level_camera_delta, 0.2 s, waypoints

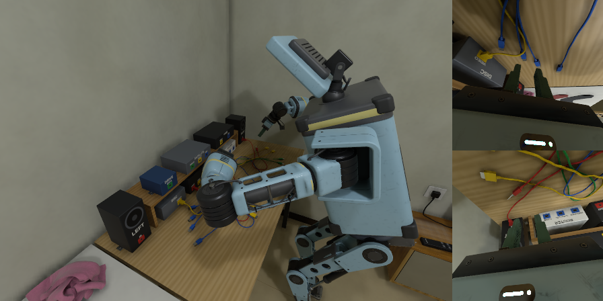R 223 565 1246, -44 87 23, -46 0 -89, 28. L -107 614 667, -43 87 -24, 49 0 -87, 28. Base. Camera 706, -1 48 88, 100 1 0

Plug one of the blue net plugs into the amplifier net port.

R500500500 L480507470500464500500 B500500500
